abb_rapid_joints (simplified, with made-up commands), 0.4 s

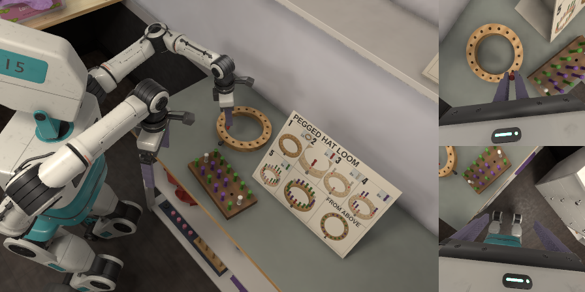R joints 149 10 -112 77 -32 98 -120, 372 -25 316, 0 0 -100, 0 -100 0, 128. L joints 116 56 -103 90 97 -91 46, 524 349 127, 17 3 -98, 22 -97 1, 14. Torso joints 212. Base. Camera 590 -592 1178, -6 61 -79, 98 19 8
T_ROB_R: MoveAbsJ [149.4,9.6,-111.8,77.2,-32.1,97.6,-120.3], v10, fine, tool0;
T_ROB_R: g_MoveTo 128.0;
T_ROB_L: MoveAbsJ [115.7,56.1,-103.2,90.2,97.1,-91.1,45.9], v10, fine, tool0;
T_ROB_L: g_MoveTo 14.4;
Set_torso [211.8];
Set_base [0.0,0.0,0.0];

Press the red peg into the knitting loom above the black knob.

T_ROB_R: MoveAbsJ [149.3,9.5,-111.8,77.1,-32.1,97.7,-120.3], v10, fine, tool0;
T_ROB_L: MoveAbsJ [114.9,56.0,-103.4,90.7,96.5,-90.6,46.4], v30, fine, tool0;
T_ROB_L: g_MoveTo 0.0;
Set_base [-0.1,0.0,0.0];
